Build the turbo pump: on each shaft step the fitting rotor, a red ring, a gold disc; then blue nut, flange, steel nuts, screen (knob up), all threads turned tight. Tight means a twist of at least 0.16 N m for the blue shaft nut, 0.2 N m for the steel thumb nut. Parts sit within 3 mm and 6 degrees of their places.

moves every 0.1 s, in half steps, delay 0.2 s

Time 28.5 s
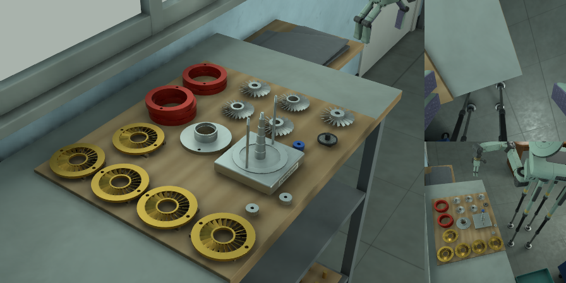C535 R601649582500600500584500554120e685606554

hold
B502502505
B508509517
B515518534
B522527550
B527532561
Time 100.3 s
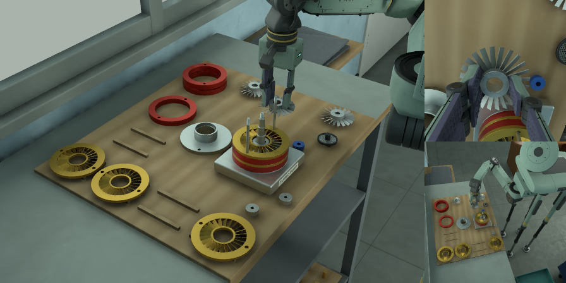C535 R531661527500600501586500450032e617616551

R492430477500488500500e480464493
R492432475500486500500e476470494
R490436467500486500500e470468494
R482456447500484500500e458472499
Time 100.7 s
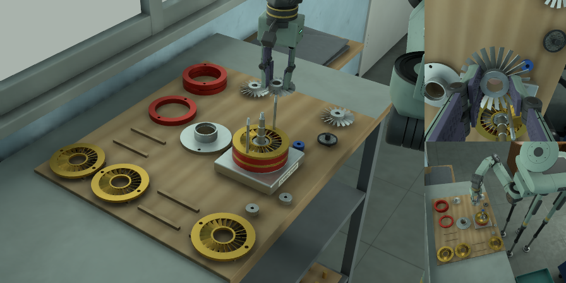C535 R530646523500600500591500458032e615605548

R475476424500482498500e437482506
R468496406500480498500
R467508402498480500500
R474514418498484500500
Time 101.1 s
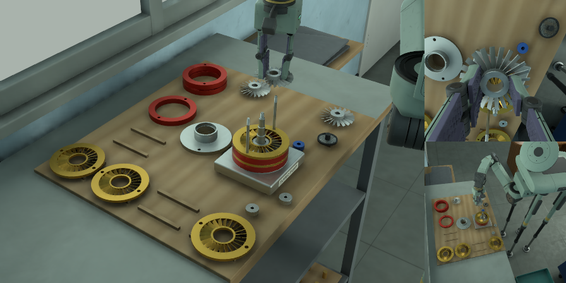C535 R527636512500600500595500469032e606599548

R482512445498490502500
R492508473
R497504490
hold
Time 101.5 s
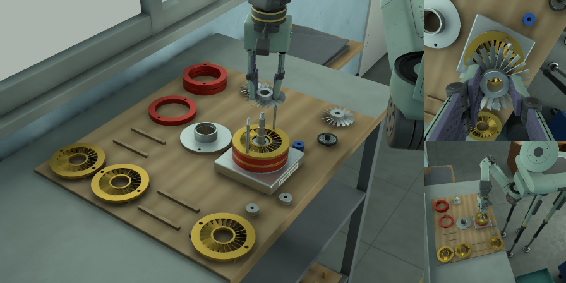C535 R521638496500600501598500480032e593595547

hold
hold
R500512500
R500526500
R500544500
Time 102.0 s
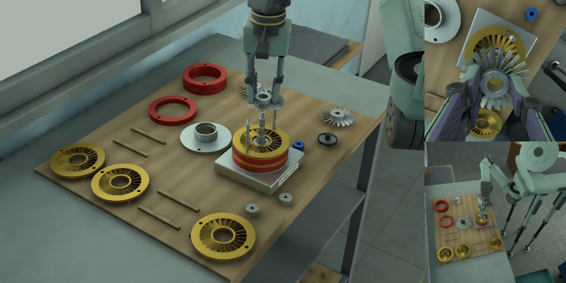C535 R520638495500600500598500480032e592595547

R500558500
R500566500
R500568500
R500560500
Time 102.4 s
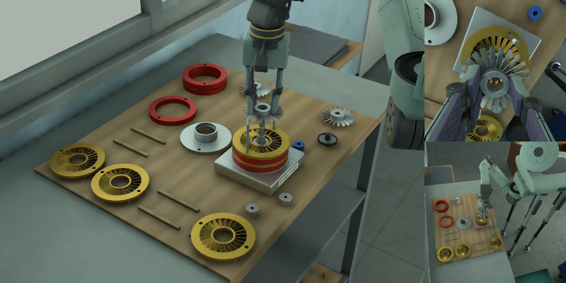C535 R520646495500600500598500480032e592598549

R502546500
R502532500
R500518500e500500500
R500508500
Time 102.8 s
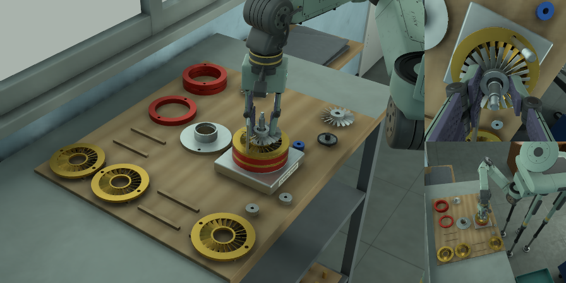C535 R520659495500600500598500480032e591603551

hold
hold
R500500500
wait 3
R500500500500500500510
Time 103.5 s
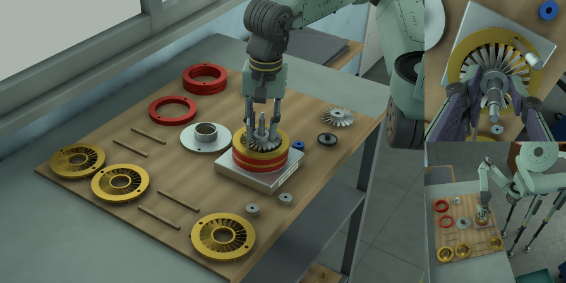C535 R520661495500600500598500480032e591603551

hold
hold
hold
hold
R500484500
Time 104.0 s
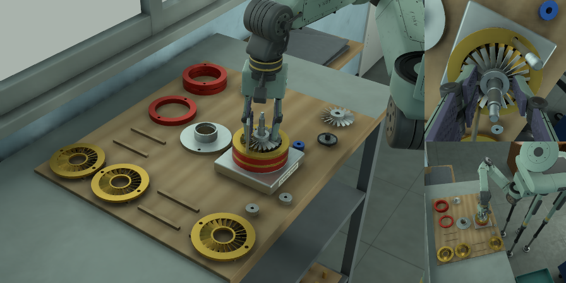C535 R520661495500600500598500480042e591603551

R500462500
R500432500
R500408500
R498404502500498498500
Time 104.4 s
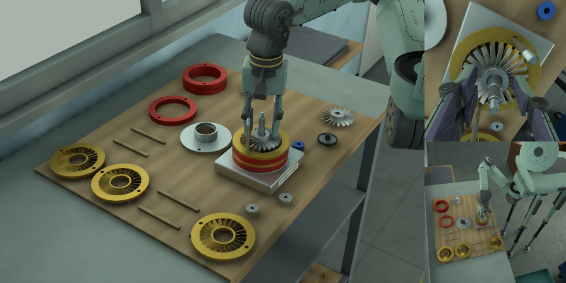C535 R520658495500600500598500480042e592602550

R491410507500494498494
R475442520500492500500
R458478535500490500500
R436516552500488500500
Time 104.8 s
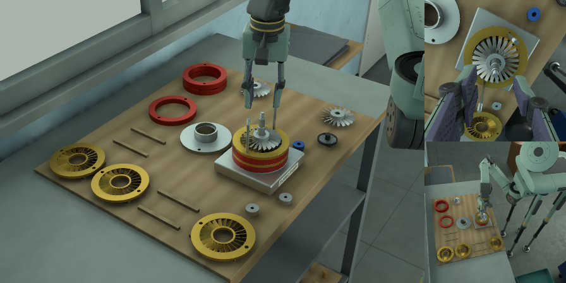C535 R520639495500600500598500482042e591596548

R422540563500486500500
R411556572500486500500e451534511
R409560574502486500500
R409560574502486502500
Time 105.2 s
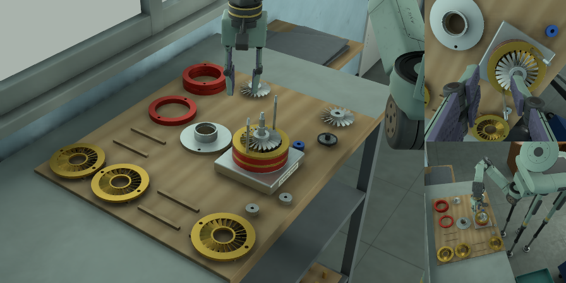C535 R508640505500600499599500490036e584600549

R409558574502484502500
R407560576502484502500
R409560574502486502500
R409560574502486502500
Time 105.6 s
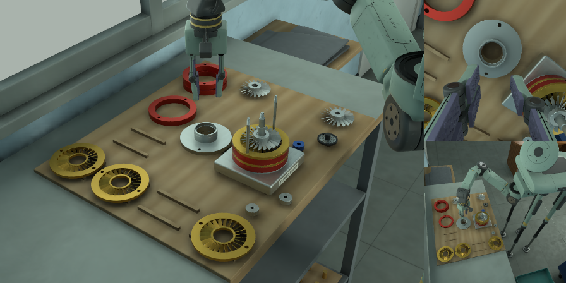C535 R490651520501600499600499500036e573607551

R411558574502486502500
R415556568502486502500
R424550561502486502500
R439538548502490502500
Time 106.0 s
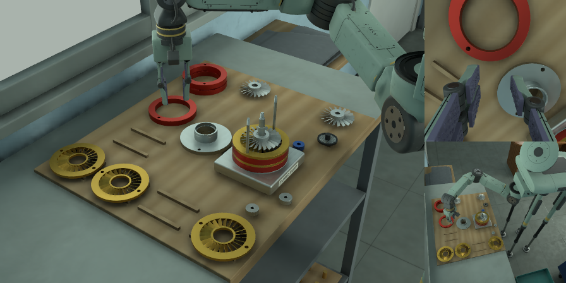C535 R471664536501600499599499511036e559616549

R458526535502494504500
R477516520502496504500
R491506509502498502500
R496500500
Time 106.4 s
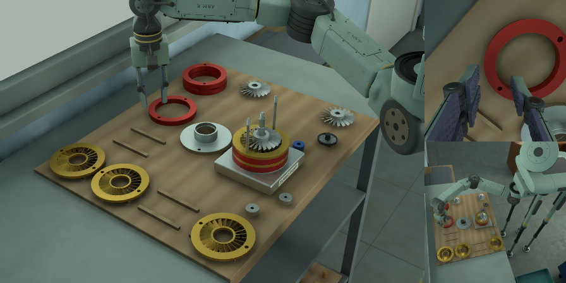C535 R459672546501600499598499518036e548621546

hold
hold
hold
R500516502
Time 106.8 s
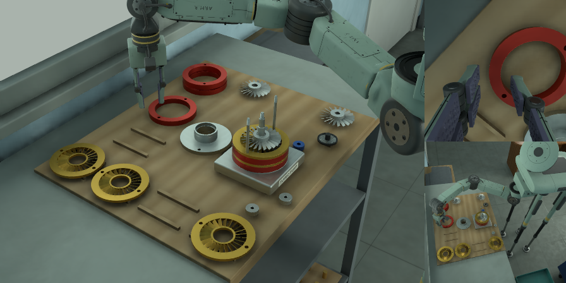C535 R457673547500600500598500518036e547621545

R500532502
R500536500
R500528500
R500516500
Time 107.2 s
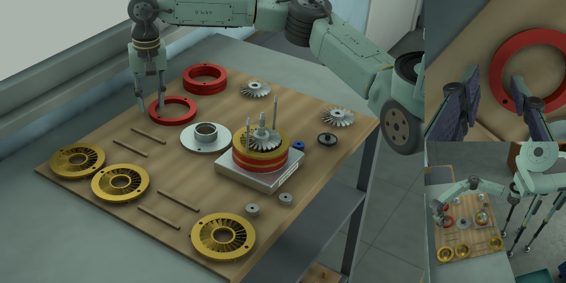C535 R457677547500600500598500518036e547623546

hold
hold
R500500500500500500464
hold
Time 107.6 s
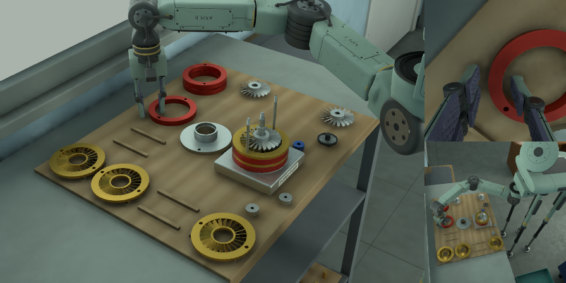C535 R457680547500600500598500518036e547625546

hold
hold
hold
hold
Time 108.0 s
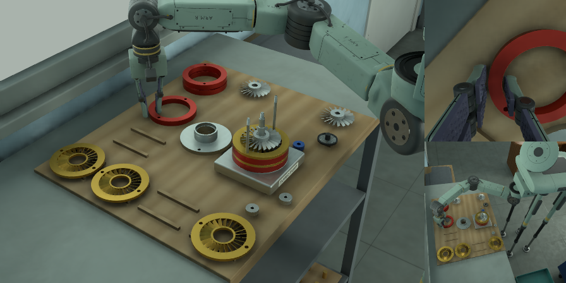C535 R457680547500600500598500518017e547625546

hold
hold
hold
hold
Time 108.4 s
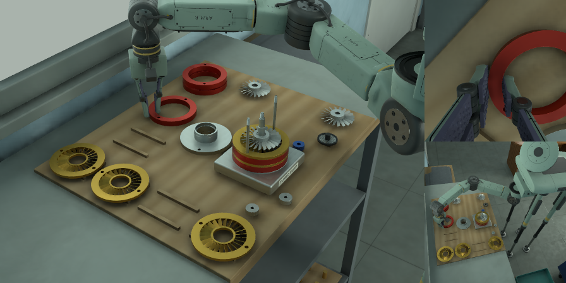C535 R457680547500600500598500519016e547625546

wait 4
R506486494
R513468485
R530448468
R545436453
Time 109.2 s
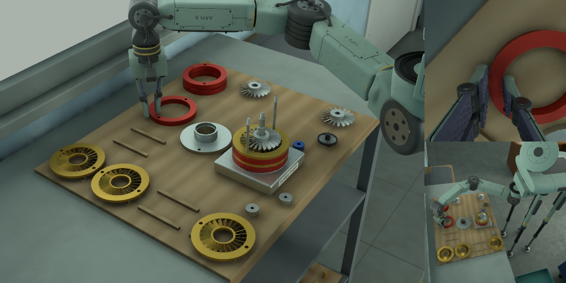C535 R458679547500600500598500518015e548625546

R556430440
R563428434
R565428430
R565430430
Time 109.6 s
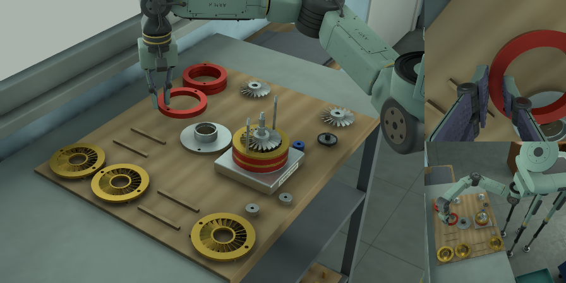C535 R466667538499600500598501518015e555618548

R565430430498498498500
R565430432
R565430430
R567432428
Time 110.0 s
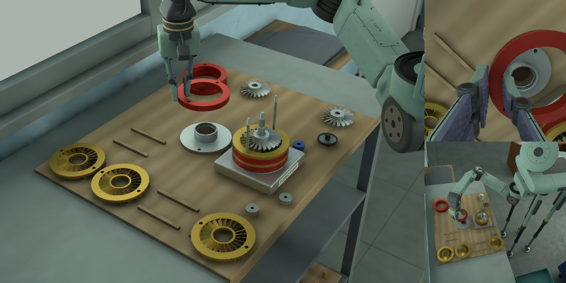C535 R479653524499600500598501519015e564610549

R569442427
R571454423
R572476421
R567500428
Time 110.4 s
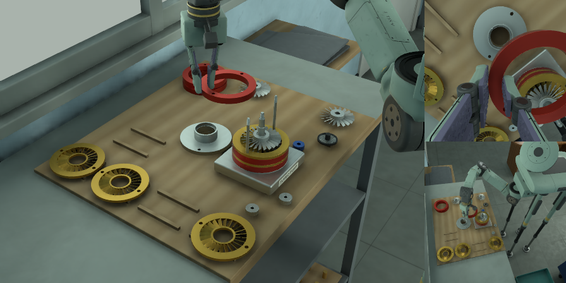C535 R492640509499600500598501519015e571602548

R552512445
R535512464
R515506481
hold
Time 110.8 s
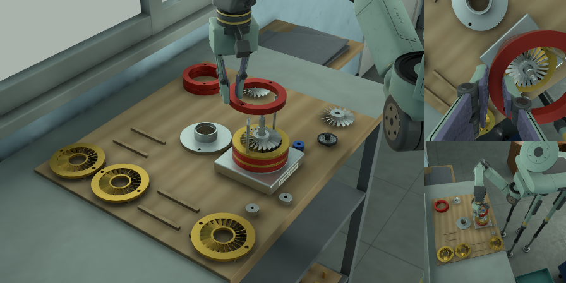C535 R506638495499600500598501519015e576599548

hold
hold
hold
hold
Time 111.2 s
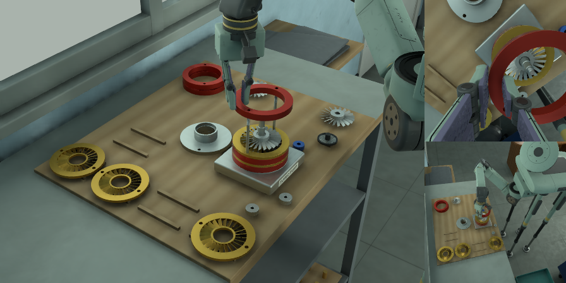C535 R508639492500600500598500519015e576599548

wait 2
R502500500
R502504502
R502508502
R500510500
R500510500
R500510500
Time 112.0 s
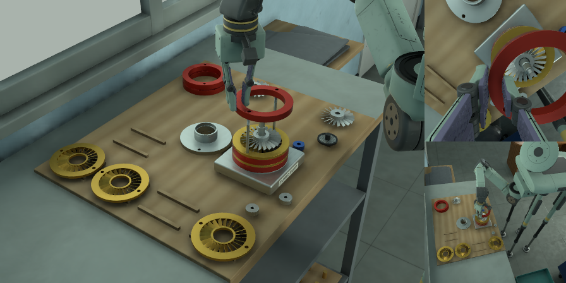C535 R508640492500600500598500519015e576599548

R500510500
R500510500
R500510500
R500510500
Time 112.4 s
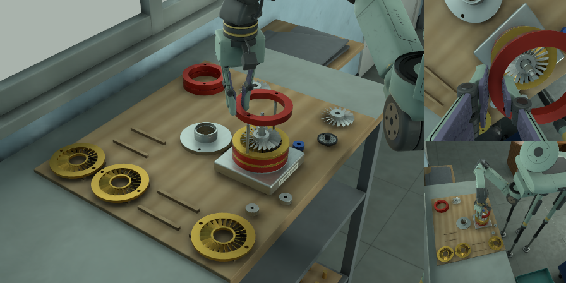C535 R508643492500600500598500519015e576600548

R500510500
R500508500
hold
hold
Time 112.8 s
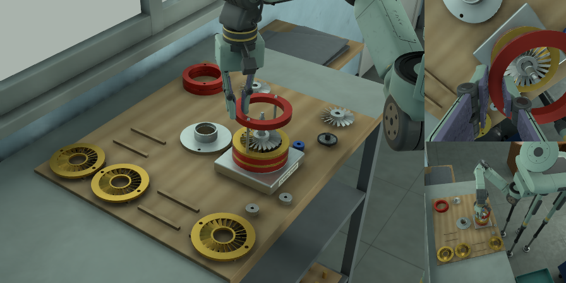C535 R508645492500600500598500519015e576601549

hold
R500510500
R500526500
R500544500
R502556500
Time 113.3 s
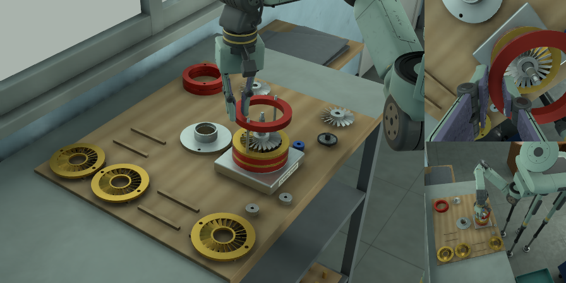C535 R508647492500600500598500519015e576602549

R502556500
R502548500e500512504
R500532500
R500518500
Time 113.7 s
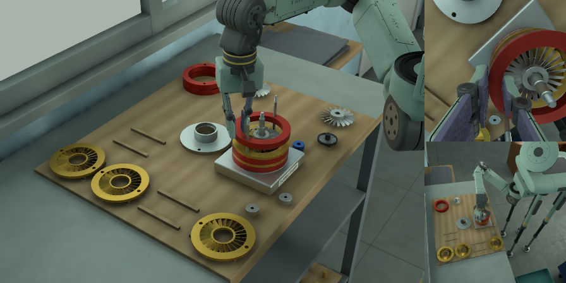C535 R508658492500600500598500519015e576606551

R500508500
hold
hold
R500502500500500500511
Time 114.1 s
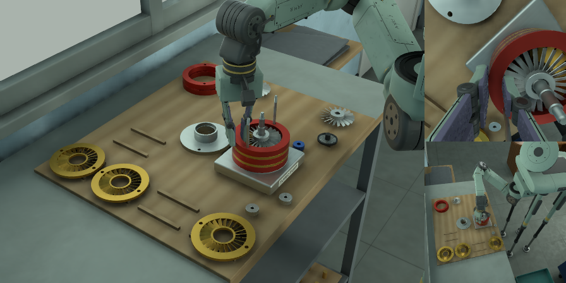C535 R508661492500600500598500519015e576607551

hold
hold
hold
hold
hold
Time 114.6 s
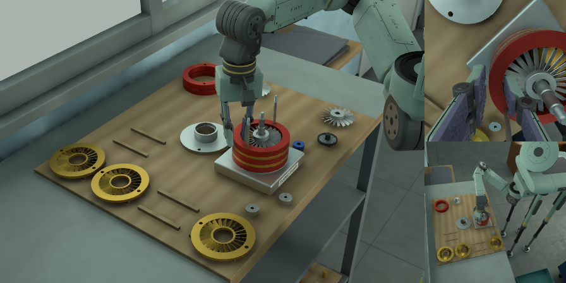C535 R508661492499600500598501519026e576607551

R500490500
R500472500
R500444500
R500418500
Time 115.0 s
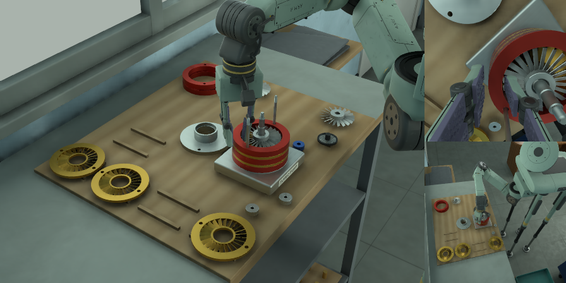C535 R508661492500600500598500519026e576607551

R500400500500496500500
R500396498500492498500
R497410488502486498540
R492440471502482500540
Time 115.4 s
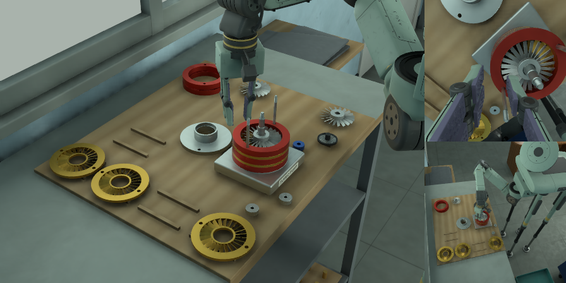C535 R508646492499600499598501520026e577601549

R483478449500478500540
R477516426500474498540
R472546410500472498540
R470562404500470500540e407520476
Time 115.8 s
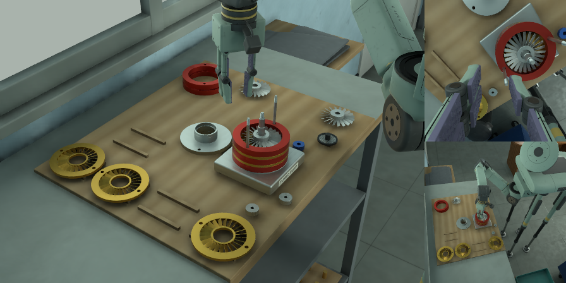C535 R506633487500600500595500531037e571596545

R472576410498468502540e401548479
R476594416498466502540e403560477
R477602424498468500540e418552474
R479606426500466500540
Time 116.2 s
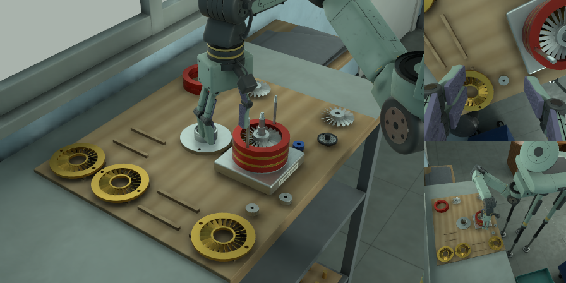C535 R500644468500600500586499551072e552600540

R481600431500468502500
R482592437498472502500
R485572451498478502500
R488554463498482502500
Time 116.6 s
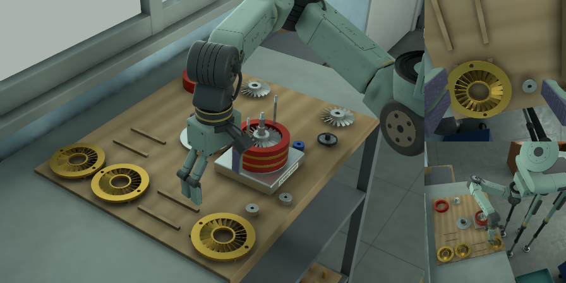C535 R496665453501600501572499570107e535609534

R493530480
R497512492
hold
R500500500500498500500
